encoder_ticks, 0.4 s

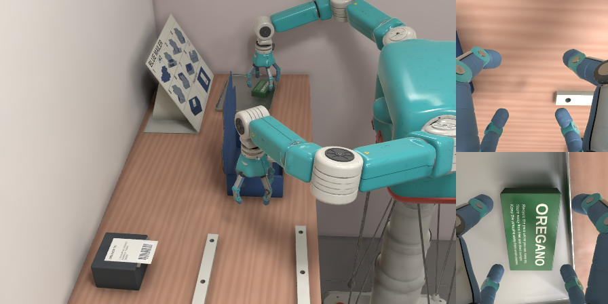R joints 70 82 -82 79 101 -73 -106, 475 -530 933, 1 0 -100, -45 90 0, 97, tips 0 -55 123, 56 0 123, 0 55 123, -55 0 123. L joints 90 59 -80 99 100 -84 11, 475 222 1014, 1 -1 -100, -68 73 -1, 80, tips 0 47 123, 46 0 123, 0 -46 123, -46 0 123. Torso joints 461. Base. Camera 411 1330 1928, 9 -81 -58, -100 -8 -4
2849,2985,1112,2950,3197,1214,840,97,0,-55,123,56,0,123,0,55,123,-55,0,123,3070,2718,1135,3179,3181,1095,2175,80,0,47,123,46,0,123,0,-46,123,-46,0,123,461,0,0,2048

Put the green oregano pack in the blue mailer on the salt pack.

2826,2949,1112,2905,3192,1235,824,97,0,-56,123,56,0,123,0,56,123,-55,0,123,3071,2716,1134,3177,3181,1095,2175,80,0,47,123,47,0,122,0,-47,123,-46,0,123,461,0,0,2048
